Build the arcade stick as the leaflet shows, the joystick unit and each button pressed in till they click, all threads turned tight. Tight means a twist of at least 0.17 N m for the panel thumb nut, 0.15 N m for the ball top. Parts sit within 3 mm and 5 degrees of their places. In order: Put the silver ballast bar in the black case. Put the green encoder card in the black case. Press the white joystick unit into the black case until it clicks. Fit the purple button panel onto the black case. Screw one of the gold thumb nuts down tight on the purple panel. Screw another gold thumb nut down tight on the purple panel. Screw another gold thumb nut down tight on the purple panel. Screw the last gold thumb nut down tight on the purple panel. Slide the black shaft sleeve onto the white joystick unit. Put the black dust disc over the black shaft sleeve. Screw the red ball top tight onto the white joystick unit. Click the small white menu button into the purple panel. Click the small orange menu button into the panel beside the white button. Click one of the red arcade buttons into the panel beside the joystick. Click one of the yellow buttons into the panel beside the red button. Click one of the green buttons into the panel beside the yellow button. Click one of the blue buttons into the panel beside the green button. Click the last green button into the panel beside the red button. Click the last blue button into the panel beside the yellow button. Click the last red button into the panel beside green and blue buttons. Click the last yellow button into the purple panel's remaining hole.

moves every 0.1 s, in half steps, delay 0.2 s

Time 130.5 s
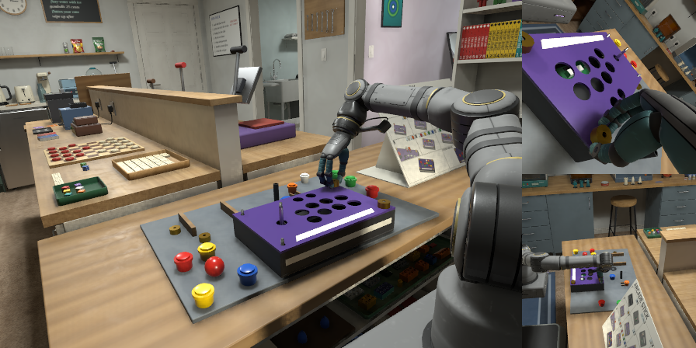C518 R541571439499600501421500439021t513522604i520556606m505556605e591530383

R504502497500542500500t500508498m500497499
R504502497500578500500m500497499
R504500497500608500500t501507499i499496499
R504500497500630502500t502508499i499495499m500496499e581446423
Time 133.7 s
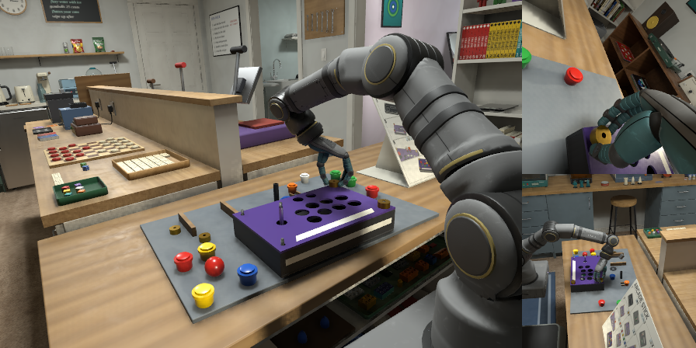C518 R541570439500600500595500469022t512521604i521555605m505556605e554508376

Ri500504500
R504502497500498500500m500502500
R504502497500488500500i499502500
R504502497500474500500m501501500
R504500497500452500500
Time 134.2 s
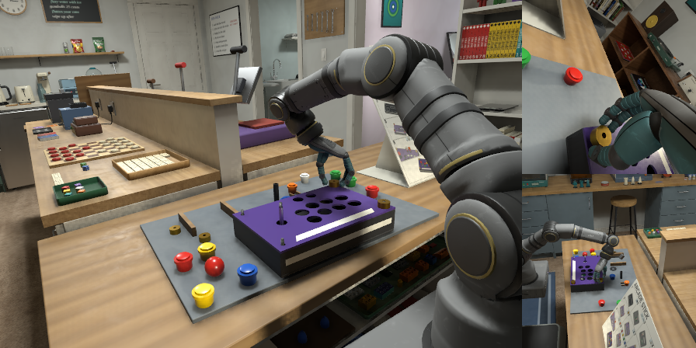C518 R541571439500600500595500470029t512519604i521560605m505560605e554507376

R504500497500430500500
R504500497500402502500e521448454
R502502498500382502500
R504500497500366500500
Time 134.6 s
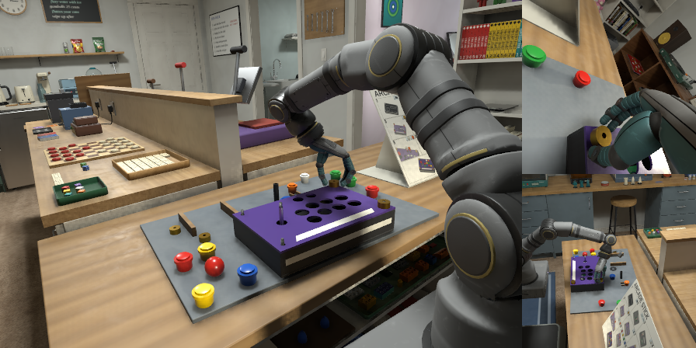C518 R541570439500600500600500496029t512518604i520560605m506560605e557501370

R502500498500360500500
R504500497500362500500
R501502496500368500500
R503502495502378500500
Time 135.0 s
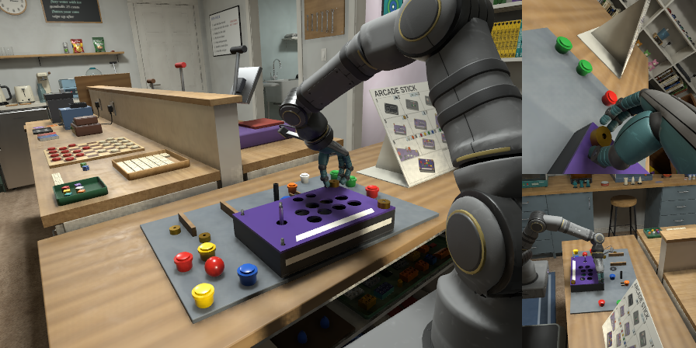C518 R541571439500600500579500562029t512518604i520560605m506560605e563491357

R504500497502390500500
R504500497500400502500e531492477
R504500499500406502500
R506500499500410502500
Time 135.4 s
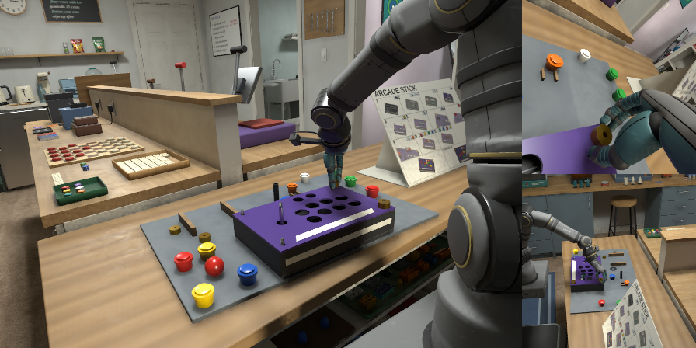C518 R540571438501600500524500597029t512518604i520560605m506560605e567486347

R506500501500410502500e587522523
R506498501500410502500
R504496501501408504500
R506494501501404504500
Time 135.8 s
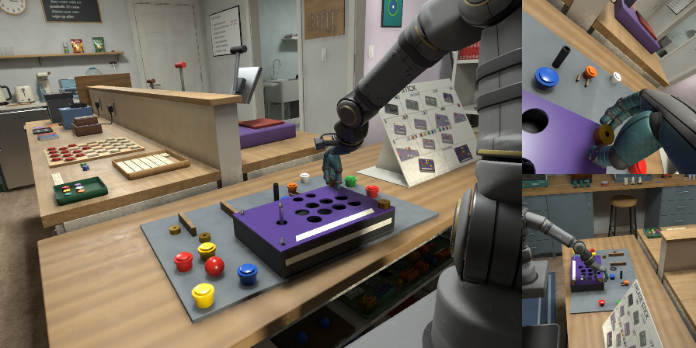C518 R540571438502600499475501597029t512518604i520560605m506560605e579489349

R504494501501398504500m500501500
R506496501501386504500
R506498501500374502500
R506500501500364502500
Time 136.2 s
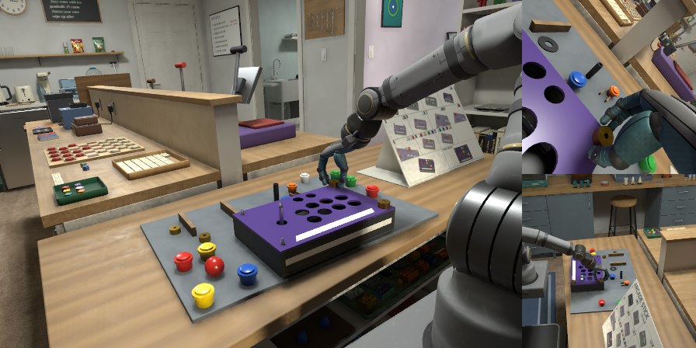C518 R540571438501600500429501571029t513518604i520560605m506560605e601503357

R506502499498360502500
R504504497498358502500e441604614
R504506497498362500500t500502500i500498500m500498500
R504506497498376500500t500504500i500495500m500496500
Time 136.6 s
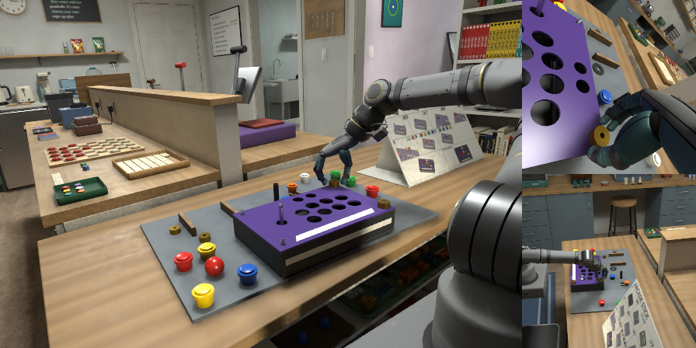C518 R541570439501600501400501506030t512518604i520560605m506561605e604522372

R501504496498398500500t500504500m500496500
R501502496498432500500t500504500i500495500m500496500
Rt500503500i501500500m500496500
R504502497500486498500t500501500i500499500m499500500
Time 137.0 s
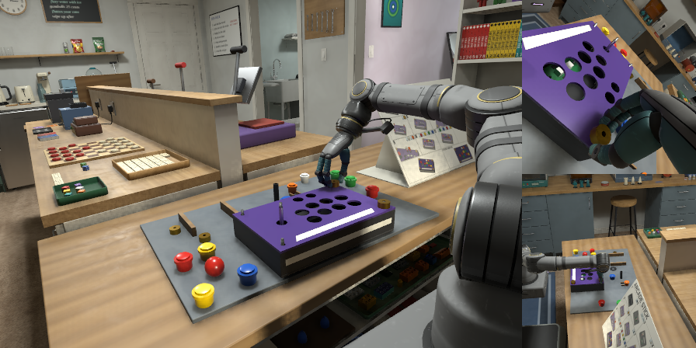C518 R541571439499600501417500444023t513522604i520557605m506557605e591530383

R504502497500500498500t500505499i499497499m500499499
R504502497500528498500t501508498i499495499m500498499
R502502498500558500500t501506498i499497499m500498499
R504500497500594500500t501507498i500496499m500497499e573470450
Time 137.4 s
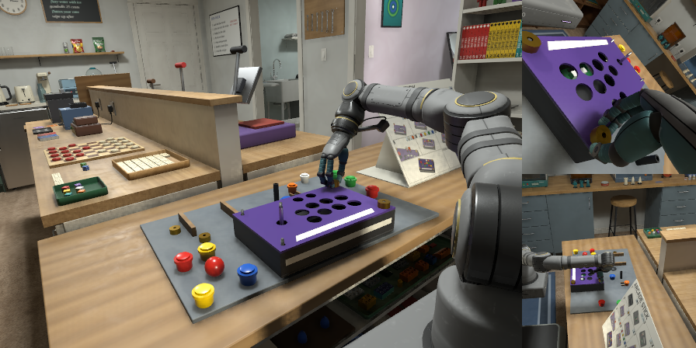C518 R541570439500600500423500437021t513523604i520556605m505556605e590530384

R502500498500620500500
R502500498500636502500
R502500498500644502500t501508498i499495499m500496499
R502500498501644504500t501509498
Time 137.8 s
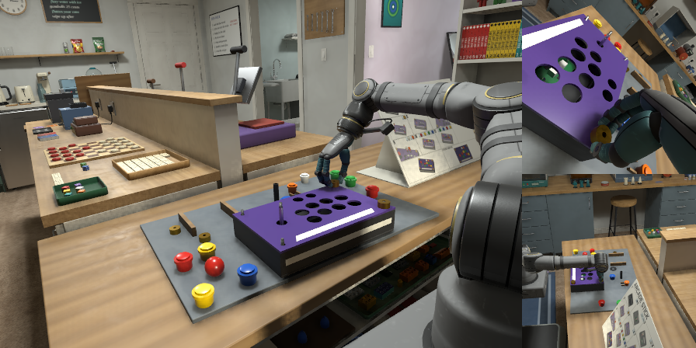C518 R541571439502600500402502481020t512523604i520555605m505556604e603524373

R504502497503640504500t502510498
R504502497503628504500
R504504497502616502500i499496499m500497499
R504504497500606502500
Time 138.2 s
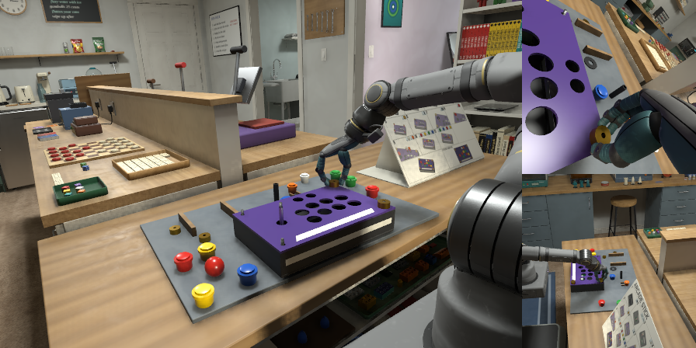C518 R540570439501600500412501547019t511523604i520554605m506554604e605510361

R504502497500598502500
R506500497502594502500
R506496497502594500500e368460472
R504496497502592500500
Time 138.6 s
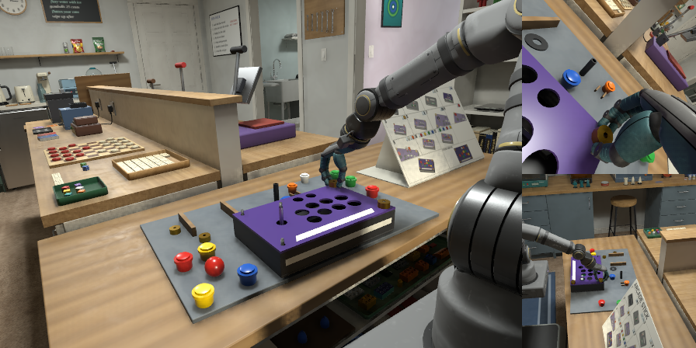C518 R540571439501600499454501589018t511524604i520554605m506555604e587492352

R504496499502594500500
R504496499502596500500
R504496499502602498500
R504498499502614498500
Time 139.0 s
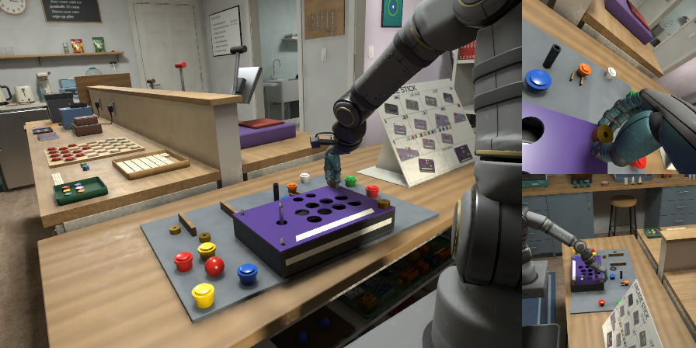C518 R540571438499600499509501600018t512524604i520555605m506555605e568486348

R504498499502628498500
R504498499502638498500
R504498499502642498500e451568605
R504500499499644496500
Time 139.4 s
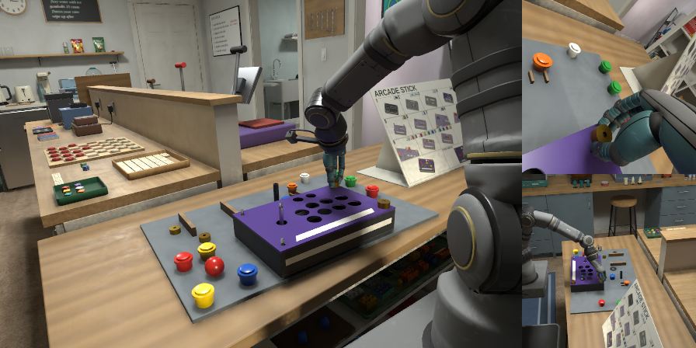C518 R540571439498600499566501576018t512524604i520555605m506555605e562490356

R504500497500642498500
R504500497498626498500
R503500495498604498500t503508498i500497499
R501500496498570498500t501503500i500499500m500499500
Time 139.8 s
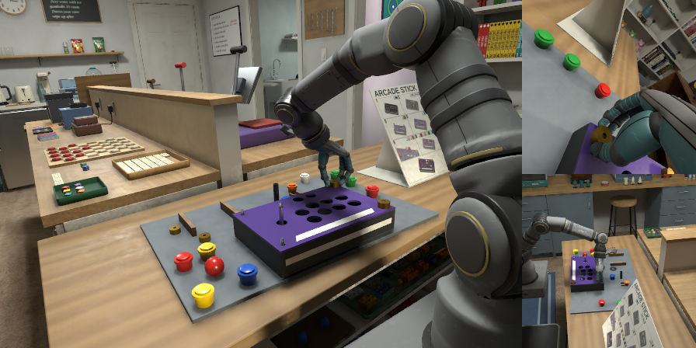C518 R541571439499600501598501518019t512523604i520554605m506555605e558498367

Rt500499500i500501500m500501500
R504500497500516500500t500499500i500501500
Rt500498500i500502500m500502500
Rt500498500i500502500m500503500
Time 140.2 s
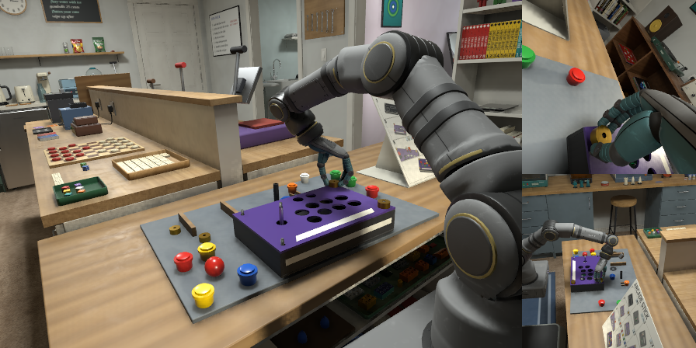C518 R541570439500600500596500470021t512522605i520555605m506556605e554507375

Rt500496500i499504500m500504500
Rt500497500
Rt501498500i500503500
hold
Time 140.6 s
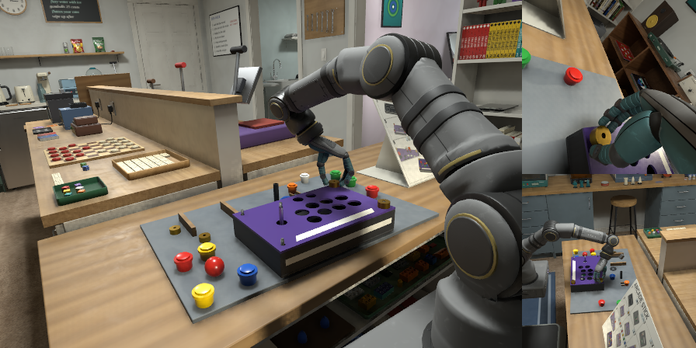C518 R541570439500600500595500469027t511519605i520558605m506559605e554507375

hold
R505502495
R507502495
hold
Rm500501500
hold
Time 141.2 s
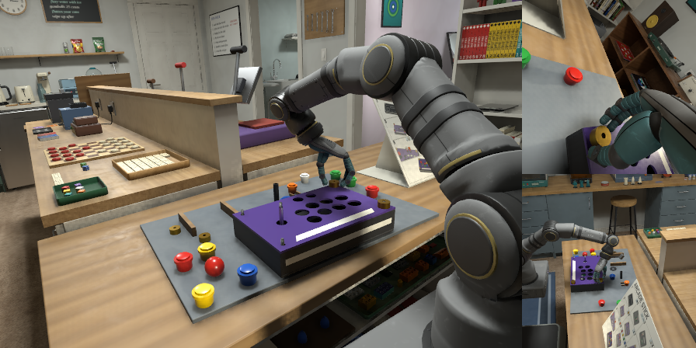C518 R541570438500600500595500469029t512518605i520560605m506560605e554507375

hold
R504500497500488500500
R502500498500474500500
R502500498500452500500e503480483
R502500498500430500500
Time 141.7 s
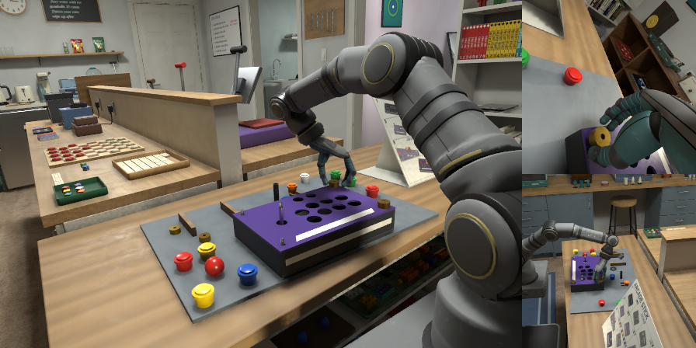C518 R541571438500600500596500472030t512518605i520560605m506561605e554506374

R504500499500404500500
R504500497500380500500
R504500497500366500500
R504500497500360500500
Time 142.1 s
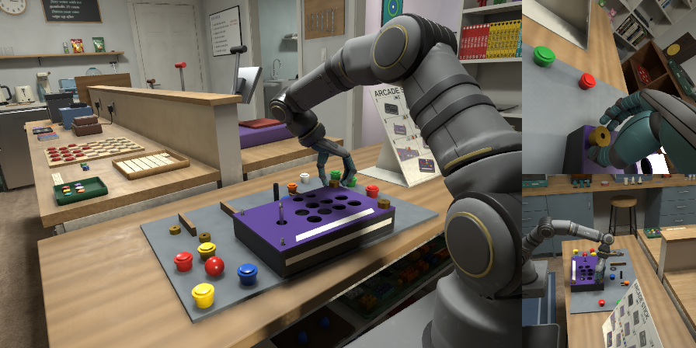C518 R541570439500600500599500510030t512518605i520560605m506561605e558498367

R501502496500362500500
R501502496500368500500
R501502496502378500500
R504500497502390502500e530484461
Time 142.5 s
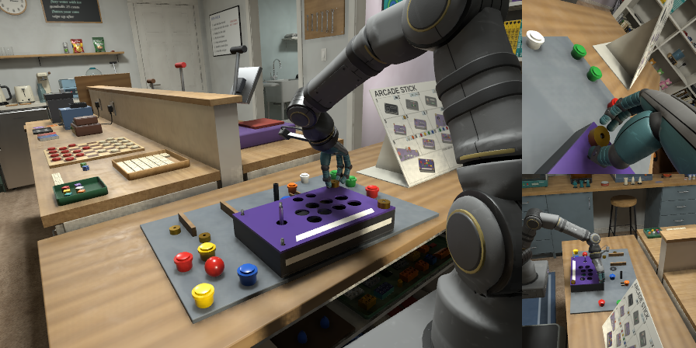C518 R541570438500600500566500575030t512518605i520560605m506561605e563489353

R504500499500400502500
R506498499500406502500
R506498499500410502500
R506500499500410502500e582520522
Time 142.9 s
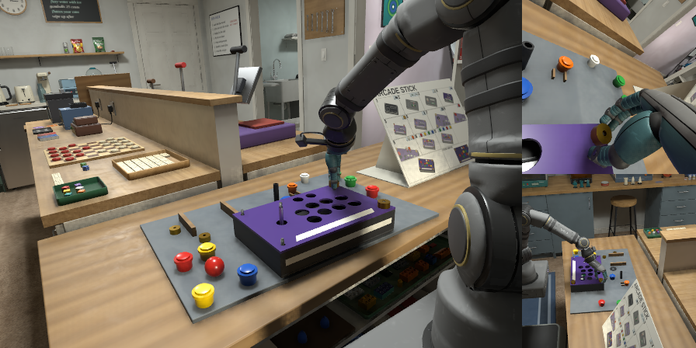C518 R541571438501600499511500599030t512518605i520560605m506561605e568486347

R506498501500410502500
R507496503501408504500
R507494503501404504500
R504494501501398504500
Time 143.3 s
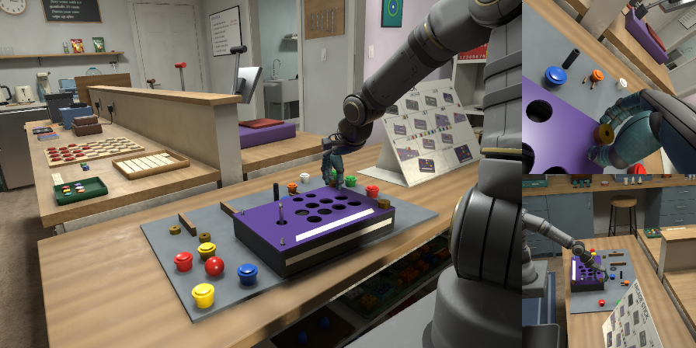C518 R541571438502600499463501593030t513518605i520560605m506561605e584490350

R504494501501386504500
R506498501501374504500
R506500501498366502500
R506502499498360502500
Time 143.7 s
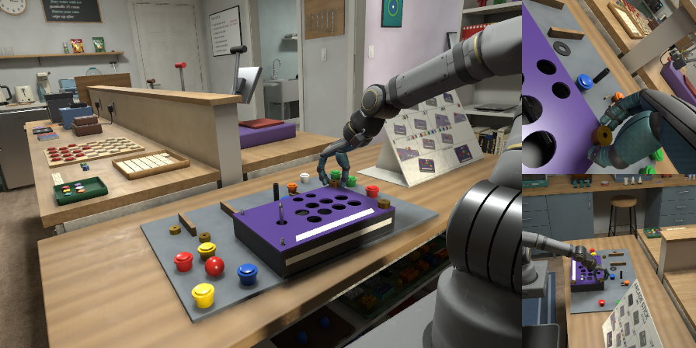C518 R540570438501600500419501558030t513518605i520560605m506561605e604507359

R504504497498358502500
R504506497498360502500t500503500i500497500m500498500
R504504497498376500500t500505500i500495500m500496500
R503504495498398500500t500505500i500495500
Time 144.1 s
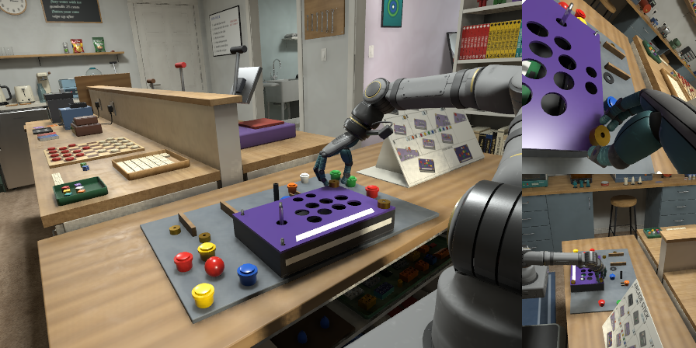C518 R541570439500600501401500487030t513518605i520560605m506561605e601524375

R503502495498434498500t500505500i500496500m500496500
Ri500499500m500496500
R502502498500486498500t500503499i499498499m500499500
R502502498500500500500t500507498i499496499m500498499
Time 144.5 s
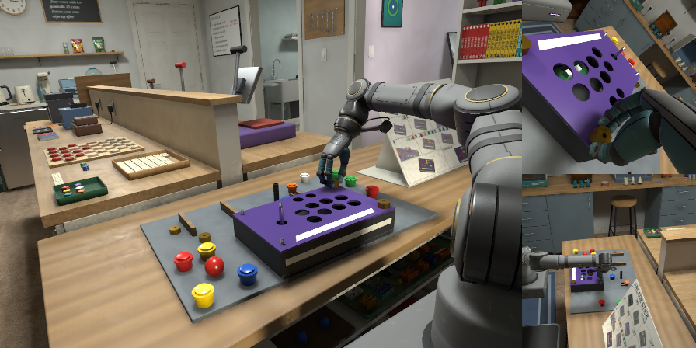C518 R541570438500600500421500439021t513523605i520556606m506557605e590529383

R502502498500526500500e513500494
R502500498500558500500t500508498i500496499m500497499
R502500498500594500500
R502500498500620502500
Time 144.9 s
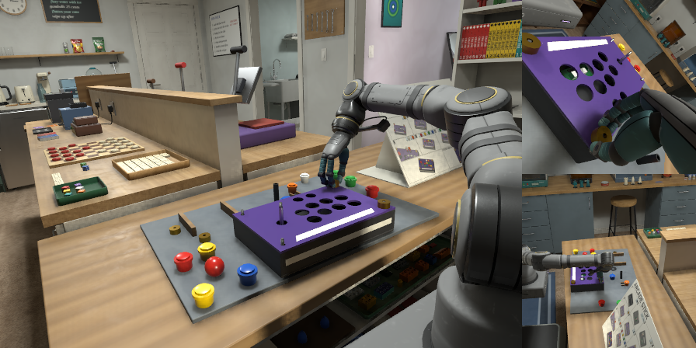C518 R541570438500600500419500441019t513524604i520554605m506557605e593529382

R504500499500636502500m499496499
R504500499500642502500e542408404
R504500499500644502500t501509498i499496499
R504502499503640504500t501510498i499495499m500496499
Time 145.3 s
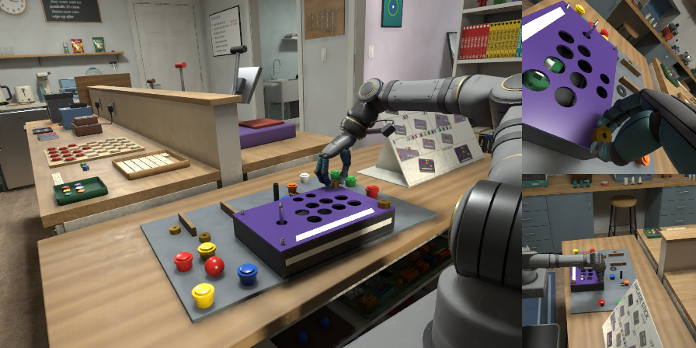C518 R541570438501600500400501500019t513524604i521554605m505556605e605519369

R504502499503630504500t501510497
R504504499502616502500m500495498
R506504499500606502500
R508502497500598500500t500508498i499496499m500496499
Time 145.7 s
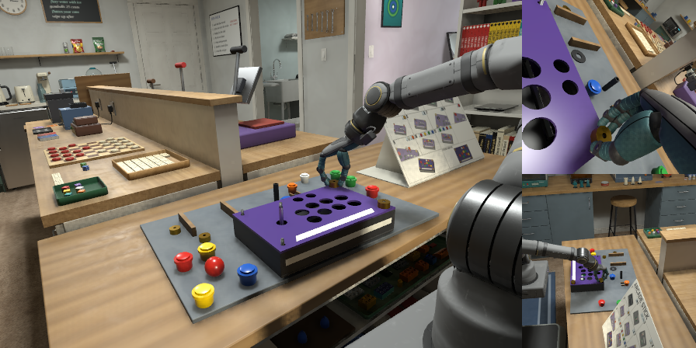C518 R540570438501600500427501568018t513524604i521554605m505556605e597499355

R510500496502596500500t501509498
R508498497502594500500t501510498i499495499m500496499
R508496499502592502500
R508496499502594502500m500495498
